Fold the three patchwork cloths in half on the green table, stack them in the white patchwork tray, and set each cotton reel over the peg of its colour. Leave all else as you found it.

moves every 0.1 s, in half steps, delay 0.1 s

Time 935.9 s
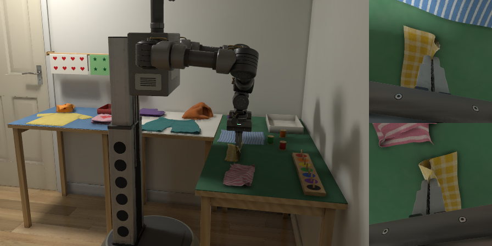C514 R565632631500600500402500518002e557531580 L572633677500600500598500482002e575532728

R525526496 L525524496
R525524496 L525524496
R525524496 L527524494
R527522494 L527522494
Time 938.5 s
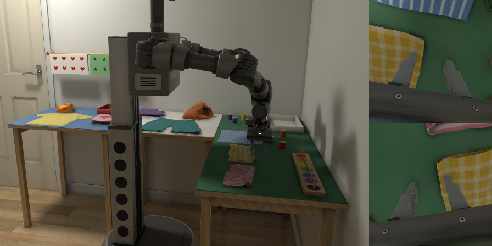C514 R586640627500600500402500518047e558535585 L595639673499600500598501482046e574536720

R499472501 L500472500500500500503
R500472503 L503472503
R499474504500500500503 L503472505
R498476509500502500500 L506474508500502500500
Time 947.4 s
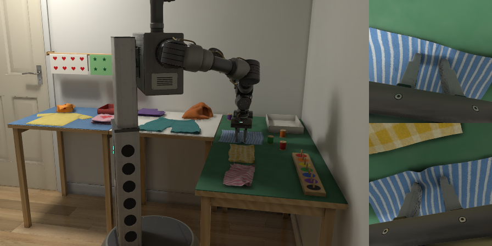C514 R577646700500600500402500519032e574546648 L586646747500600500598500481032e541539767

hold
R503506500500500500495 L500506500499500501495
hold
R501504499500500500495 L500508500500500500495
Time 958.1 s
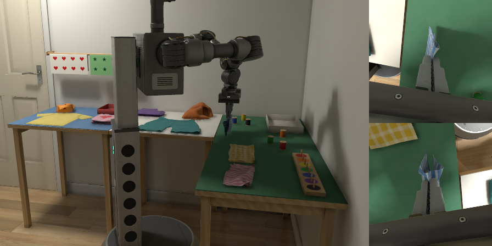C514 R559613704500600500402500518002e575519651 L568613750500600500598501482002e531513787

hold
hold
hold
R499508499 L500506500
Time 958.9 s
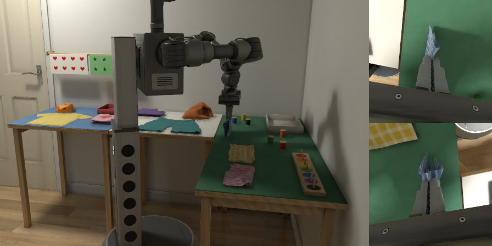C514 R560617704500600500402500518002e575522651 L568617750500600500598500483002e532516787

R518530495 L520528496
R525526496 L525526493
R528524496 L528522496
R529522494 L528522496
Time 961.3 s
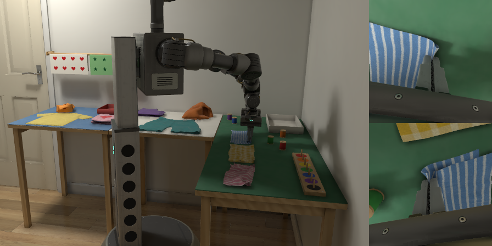C514 R590643699500600500402500517002e575539649 L598643744500600500598500483002e545541755

R501502499
hold
hold
hold
R506502500500500500510 L506500500500500500510
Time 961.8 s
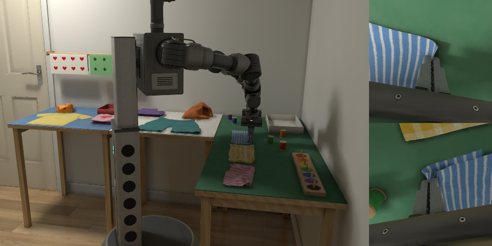C514 R590643698500600500402500517002e575540649 L598643744500600500598500483002e545542753

R510500498500500500525 L508500500500500500525
R515500498 L515502498
R520500496500500500535 L518502498500500500517
R522498496 L521500497
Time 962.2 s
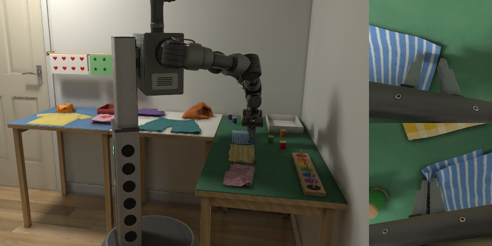C514 R592643698500600500402500517002e575540650 L600643744500600500598500483027e545543750

R522496496500500500538 L524494497500500500503e501528445
R518490498 L521488497e500522449
R515484498500500500518 L515484495
R508480500 L510480498
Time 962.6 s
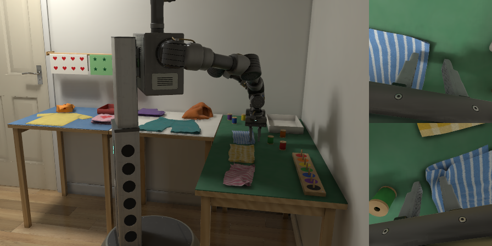C514 R596642697500600500401500517041e575539650 L604642743500600499598500483040e545548740

R503478500 L503478500
R499476501 L499478501
R497476500 L496476502500500500503
R497478500 L496478499
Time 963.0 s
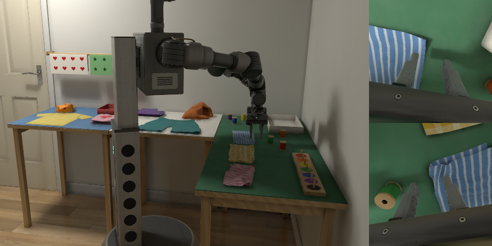C514 R597639697500600500402500517041e575537649 L605639743500600500599500483040e546545741

R496478499499500499503 L496474502
R497476500 L496476499
R496476502 L496476502
R496482502 L496482502
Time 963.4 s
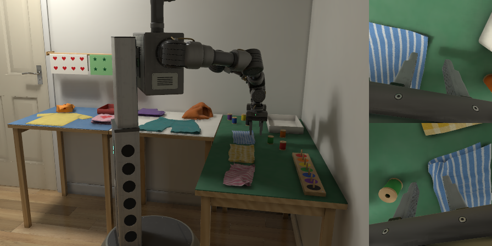C514 R596634697501600500402501517044e576533648 L605634743500600500598500483043e546539746

R497488500 L497486500
R499492499
hold
L499500499
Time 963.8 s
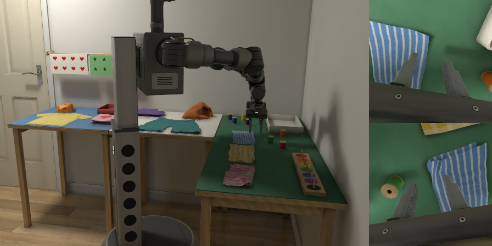C514 R596632698500600499402501517044e577532648 L604631744500600500598500483043e546537748

hold
hold
hold
Re500494500 Le500502503
hold
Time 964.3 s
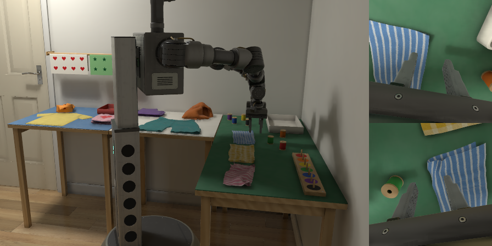C514 R596631698500600499402500517044e577532648 L604631743500600500598500483043e546537748

R500498500e503498497 L500498500e500504508
Re504504496 Le501504511
Re504508493 Le501506514
Re504508493 Le499504513
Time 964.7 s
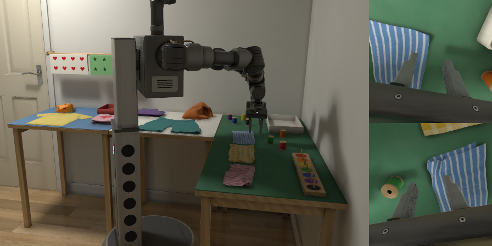C514 R596631698501600500402501517044e577532647 L604631743500600500598500482043e547538750

Re504510493 Le499508513
Re504510493 Le499510513
R500498500e504512493 Le499510513
Re502512491 Le498512511
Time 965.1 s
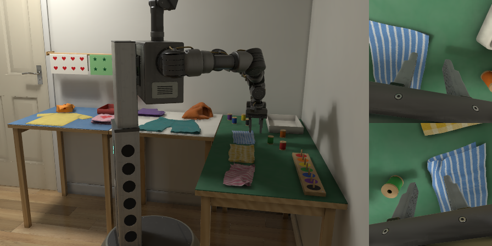C514 R596631698500600500401500517044e578534646 L604631743500600500598500483043e547540753

Re502514491 Le498512511
Re501514493 Le498514509
Re501514493 Le499514507
Re500512494 Le498514506
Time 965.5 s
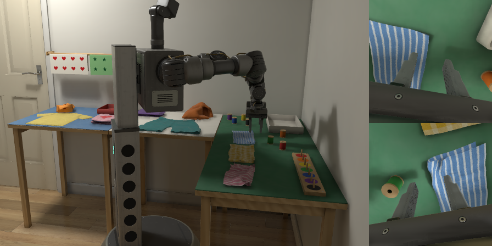C514 R596631698500600500402500517044e578536644 L604631743500600500598500483043e546542755

Re500514494 Le498514506
Re498514496 Le497514503
Re497512495 Le497512503
Re497514495 Le497516500
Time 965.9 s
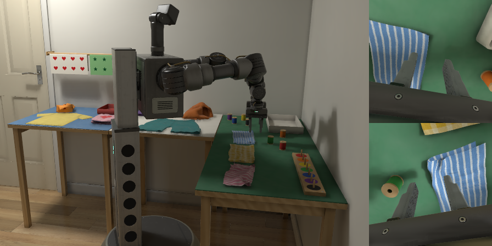C514 R596631698500600500401500517044e578539644 L604631743500600500598500483043e546545755

Re497516495 Le497516500
R500500500e497514495 Le497516500
Re496512496 L500500500e497512500
R500502500e497510497 Le499510499
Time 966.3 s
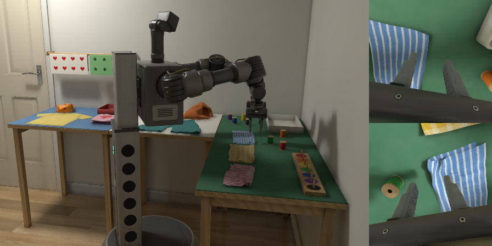C514 R596631698500600500402500517044e577541643 L604631743500600500598500483043e545547756

Re497508497 Le499508499
L500500500
hold
hold
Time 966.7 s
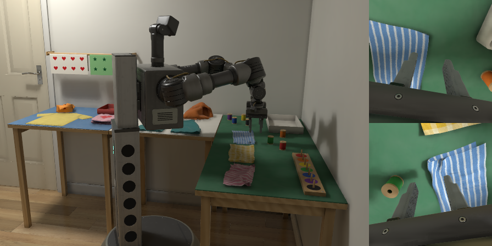C514 R596631698500600500402500517044e577543643 L604631743500600500598500483043e545549755

hold
R499502499500500500503 L497502500500500500503
R496504502 L494506500500498500500
R492508503501498501506 L487510499500498500508
R488514505 L479516500500496500500
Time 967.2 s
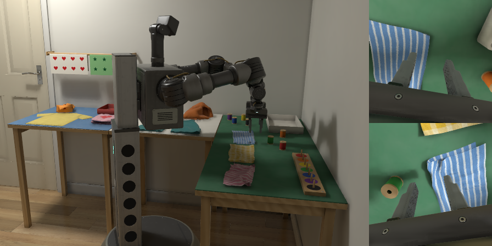C514 R595632698500600500401500517050e577543643 L603632743500600500599500483051e544549757

R485518505500496500505 L475518501500494500504
R483522507500494500500 L473522503500494500500
R482526508500494500500 L475524501500494500500
R485530505501496501500 L479528500
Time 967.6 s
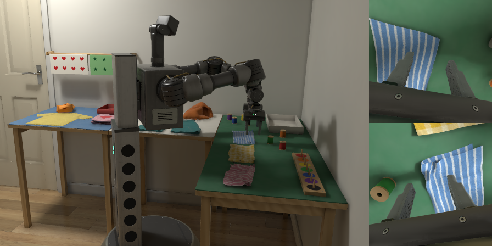C514 R593635699500600500401500514055e577545643 L599636744500600500599500487055e543550762

R487534502 L484532499
R494536500 L492536500
R497536500 L497536500e503516497
R499530501 L499530501
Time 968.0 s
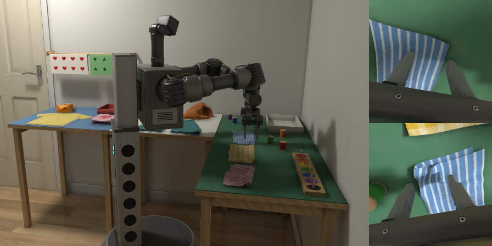C514 R591643699499600500401499513055e578550644 L596643744500600500599500488055e542554766

R499520501 L500520500
R500510500 L499510499
hold
hold
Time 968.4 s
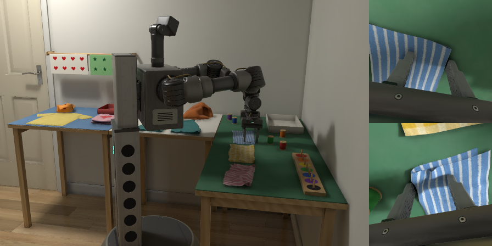C514 R591645700499600500401499513055e578552644 L596645744500600500599500488055e543555766

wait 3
R500502500 L500502500
R500504500 L500504500
R500506500 L500506500
R500506500 L500506500
